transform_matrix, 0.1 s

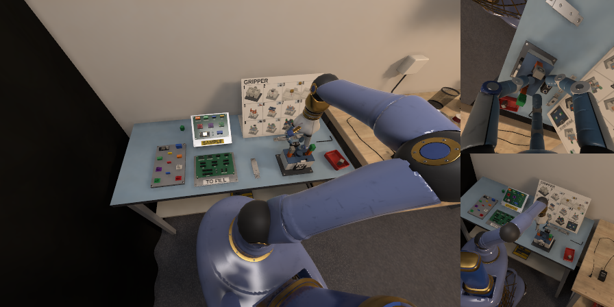R 251 -337 173, 0 -2 -100, 93 -37 0, 33, tips 0 -24 146, 21 12 146, -21 12 146. Base. Camera 4 116 700, 51 -28 -81, -48 -88 0
matrix: 0.373 0.928 -0.002 0.251 0.928 -0.373 -0.016 -0.337 -0.016 0.004 -1.000 0.173; gripper: 0.033; thumb: 0.000 -0.024 0.146; index: 0.021 0.012 0.146; middle: -0.021 0.012 0.146
base: 0.000 0.000 0.000

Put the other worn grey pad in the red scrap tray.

matrix: 0.373 0.928 -0.003 0.254 0.928 -0.373 -0.007 -0.329 -0.008 0.000 -1.000 0.153; thumb: 0.000 -0.025 0.146; middle: -0.022 0.012 0.146
